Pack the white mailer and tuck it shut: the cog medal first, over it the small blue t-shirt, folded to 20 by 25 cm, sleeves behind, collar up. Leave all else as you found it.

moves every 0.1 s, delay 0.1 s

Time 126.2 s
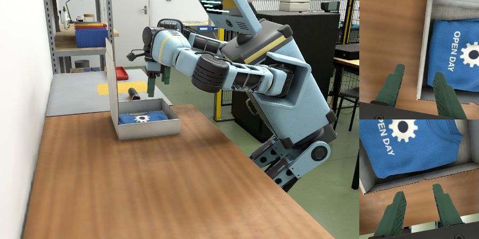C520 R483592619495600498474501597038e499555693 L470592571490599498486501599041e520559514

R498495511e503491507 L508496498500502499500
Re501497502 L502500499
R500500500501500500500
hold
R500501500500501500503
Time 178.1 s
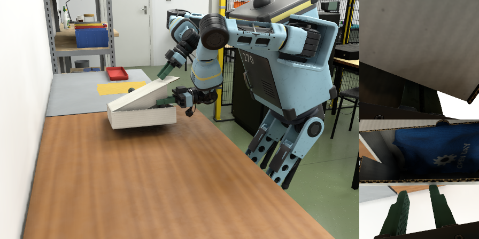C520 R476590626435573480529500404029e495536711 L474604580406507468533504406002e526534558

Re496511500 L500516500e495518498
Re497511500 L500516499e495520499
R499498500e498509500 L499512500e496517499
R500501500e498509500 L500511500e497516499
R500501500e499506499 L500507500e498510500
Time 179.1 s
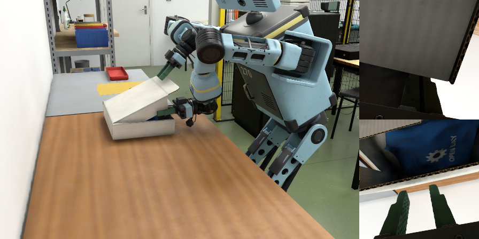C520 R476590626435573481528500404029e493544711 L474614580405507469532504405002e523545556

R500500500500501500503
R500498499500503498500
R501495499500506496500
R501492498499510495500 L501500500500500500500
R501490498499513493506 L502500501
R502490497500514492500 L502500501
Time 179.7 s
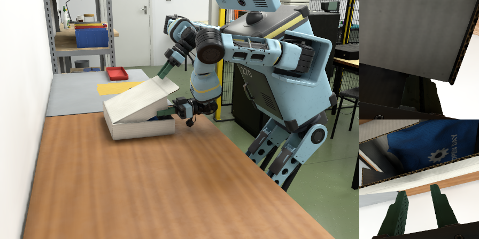C520 R476588626437576486520498402032e492542708 L474614580405508469532504405002e523545556

R502491498500514492504 L502501501500500500500
R502495498499514492500 L503501501
R502498498499514492506 L503500501
R502500498500514492500 L502500501
R503500497500514493506e500493486 L502500501501500500500
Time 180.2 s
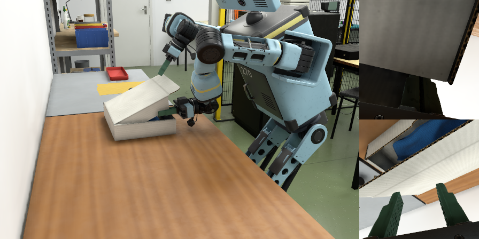C520 R477584624448585500493496400048e491540700 L476614580406509468532503405002e523545556

R503500497499515493500e501490489 L503500501
R504500498499514492508e502489490 L503499501
R504501498499514492500e501494489 L502500502
R503501497499514492508e501494491 L502500502
R504501497499514492500 L502500501
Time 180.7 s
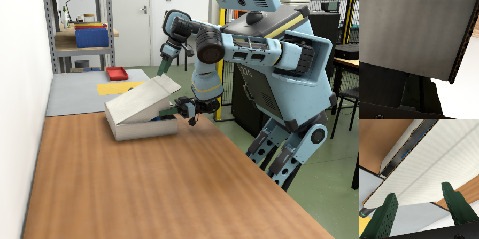C520 R479584623462592511467497406062e491536694 L477614581406510468532504405002e523545556

R504501498500514492507e502492492 L503500501500501500500
R504501498500514492500 L503500501
R504500497499514492507 L503499501
R504502498499515492500e501497494 L503500501
R503502498499515492507e503491495 L502501501500500500500
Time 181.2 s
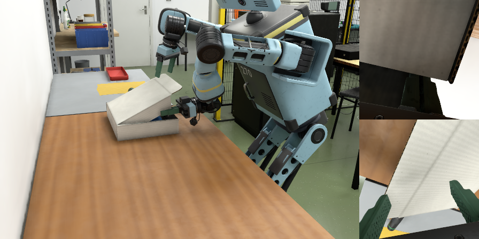C520 R481585621480596517443503418084e492534689 L478614581406510469532504405002e523545556

R503501498499514493500 L502500501
R503501497499514492505 L502500501
R503502498499514492500 L502500501
R502503498499514492504 L502500501
R502504498499514492500
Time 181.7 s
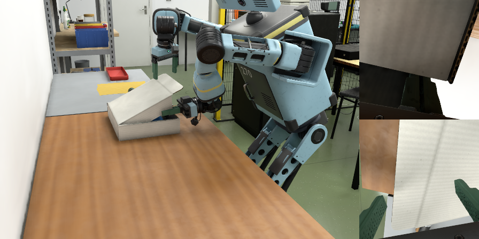C520 R483586620499598518424511436096e492534687 L479615582406511468532503405002e523545556

R502506498500514492505 L501500501
R502508498500514492500 L501500501
R502510498499514492503 L502501501
R502512498499514492500
R501512498499514493500
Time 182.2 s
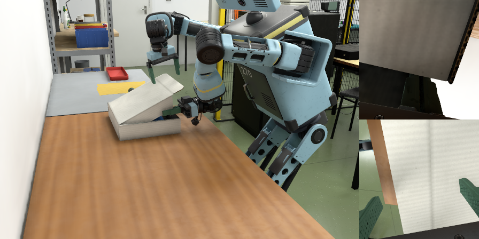C520 R484589619519597515413523457108e491538687 L480615582406511468532503405002e523545557

R501510498499511494500 L501500501
R501507499500508496500
R500504500500504498500
R500502500
hold
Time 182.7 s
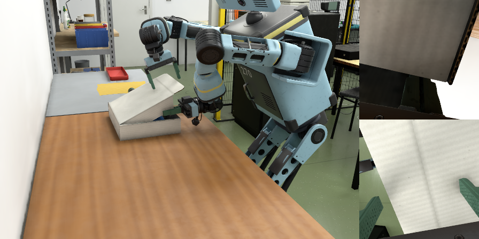C520 R485594618530595509409531473108e490543688 L480615582406510468532503405002e523545557

R500500499500500500500
hold
L500500500501500500519
hold
hold
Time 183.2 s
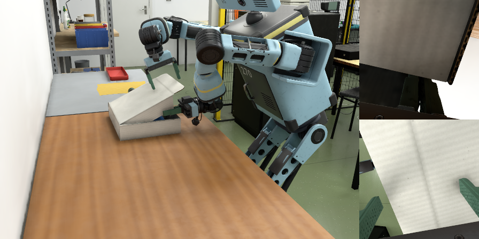C520 R484594618530595509409531473108e490543687 L480615582406510468532504405012e523545557

hold
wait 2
L507500501
L514499504
L522498507
L526497507e499502511
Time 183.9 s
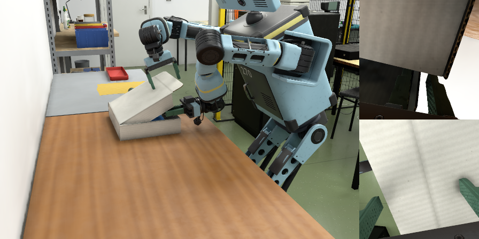C520 R484594618530595509409531473108e490543688 L483615583406511469532504405021e523546557

L527496506500500499500e499491523
L525493502e500481531
R501501501 L518494489499500497500e503486505
L509492477499500496503e504488478
L505495470500500496500e506489469
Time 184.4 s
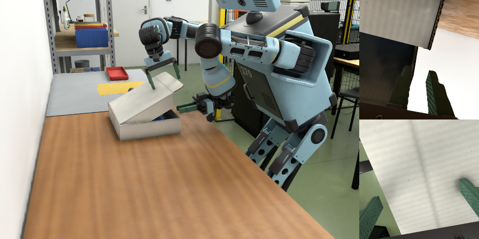C520 R485594618530595509409531473108e490543688 L496612584406513469531503405021e523541564

L504495469500500495503e509490461
L500492473501500493500e513480457
L495487477503500490504e520467459
L490489480505500488500e526469455
L485488483506500488505e532478447
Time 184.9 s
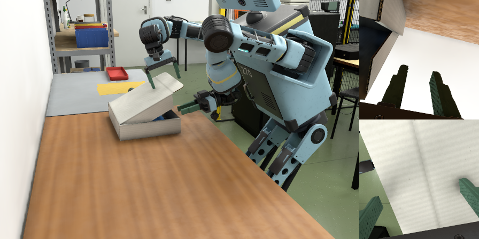C520 R485594618530595509409531473108e490542688 L496608569408525470531500405032e529531544

L482487485506501489500e534486448
L480487486505501490505e533494453
L477487487505501490500e531501459
L477491488505500490506e526507464
L476491489505500490500e521509472
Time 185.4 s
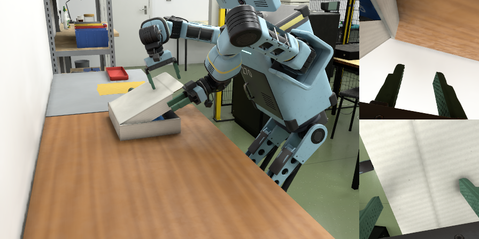C520 R485594618530595509409531473108e490543688 L486601560415546474531503405042e546525518

L475493490505501490506e516511478
L473495492506501490500e510515483
L472498493506501490506e503511492
L472501496506501490500
L471501500506501491505
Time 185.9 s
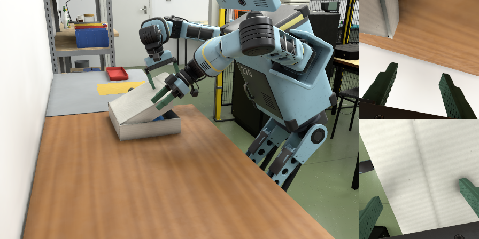C520 R485594618530595509409531473108e490542688 L472598555425563480531506405060e552531508

L470502503505501492500
L471502505505501493506
L471502506505501493500e484502516
L472503507505501493506e483502518
L472504510505501492500
